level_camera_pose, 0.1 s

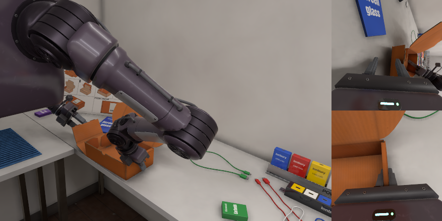R -47 567 850, 33 85 41, 78 -1 -62, 9. L -318 534 1067, 81 58 -10, 50 -77 -40, 50. Base. Camera 1387, 3 37 93, 100 -8 0
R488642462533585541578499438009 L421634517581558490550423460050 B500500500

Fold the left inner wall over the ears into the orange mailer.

R488642463535584542578499437000 L425632513586550496546419464070
